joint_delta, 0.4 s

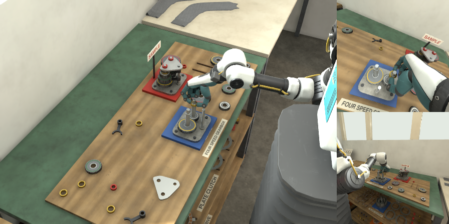R joints -10 25 118 20 -66 37, 414 -298 105, 8 29 -95, 95 -32 -2, 11, tips 17 28 107, 18 63 108, 6 45 64, -10 43 57, -22 41 52. Torso joints 400. Camera 298 713 1074, 14 -70 -70, -98 -21 1

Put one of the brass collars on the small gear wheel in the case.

R497464437484557462489t500502498i501495498m500500499r500500499l500500500
